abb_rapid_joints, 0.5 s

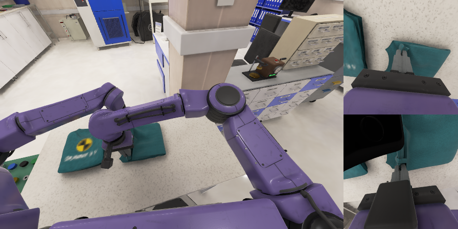R joints 106 -10 83 88 -44 -97 117, 334 167 61, -1 0 -100, 14 -99 0, 5. L joints 99 53 84 113 61 108 34, 460 186 60, 0 0 -100, 14 -99 0, 3. Torso joints 628. Base. Head -5 50. Camera 127 -6 539, 64 -6 -77, -9 -100 0
T_ROB_R: MoveAbsJ [105.7,-10.3,82.7,87.6,-43.8,-96.9,117.0], vmax, fine, tool0;
T_ROB_R: g_MoveTo 5.3;
T_ROB_L: MoveAbsJ [99.4,53.0,83.8,113.2,60.8,108.1,33.6], vmax, fine, tool0;
T_ROB_L: g_MoveTo 3.5;
Set_torso [627.7];
Set_base [0.0,0.0,0.0];
Set_head [-5.0,49.9];

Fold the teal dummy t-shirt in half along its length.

T_ROB_R: MoveAbsJ [103.6,-11.2,80.6,87.3,-46.8,-94.4,116.5], vmax, fine, tool0;
T_ROB_R: g_MoveTo 0.0;
T_ROB_L: MoveAbsJ [97.0,53.3,82.8,113.1,60.0,105.6,34.4], vmax, fine, tool0;
T_ROB_L: g_MoveTo 1.7;
Set_base [0.3,0.0,0.0];
Set_head [-5.2,50.0];
